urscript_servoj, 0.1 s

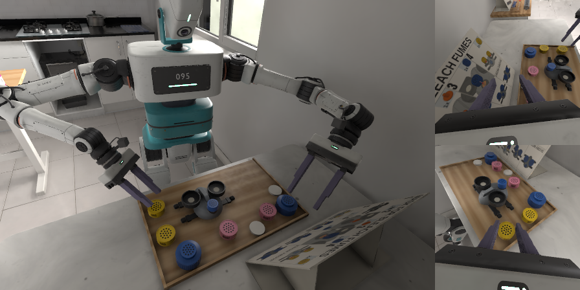R joints 44 81 -68 137 -112 36 0, 377 -163 80, 38 57 -73, 83 -55 0, 46. L joints 75 53 -64 77 -69 69 -48, 606 225 210, 30 -66 -69, -91 -42 0, 66. Torso joints 292. Base. Camera 898 -150 673, -74 29 -60, 33 94 5
servoj([0.7722, 1.4098, -1.1862, 2.3854, -1.9546, 0.6351, 0.0054]) # right
rq_move(163) # right
servoj([1.3090, 0.9288, -1.1135, 1.3414, -1.2039, 1.2000, -0.8346]) # left
rq_move(123) # left
set_torso([0.292])
set_base([0.000, 0.000, 0.0000])

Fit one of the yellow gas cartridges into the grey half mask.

servoj([0.7548, 1.4190, -1.1986, 2.3684, -1.9444, 0.6146, -0.0343]) # right
servoj([1.3097, 0.9289, -1.1140, 1.3421, -1.2051, 1.2000, -0.8334]) # left
set_base([0.000, 0.000, 0.0003])
